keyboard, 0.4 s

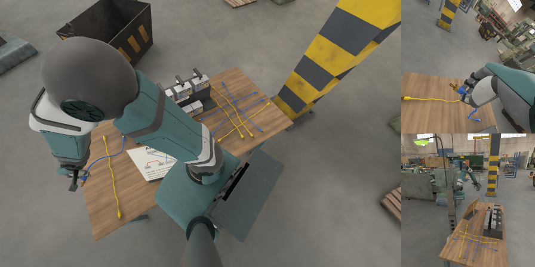R -475 622 125, 2 100 -6, -100 3 8, 8, tips 14 34 124, 23 57 125, 4 55 125. Base. Head -51 63. Camera 1811, 0 89 45, 100 0 0

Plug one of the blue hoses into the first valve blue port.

> a22 r106 w4 k1 e1 l2 x8
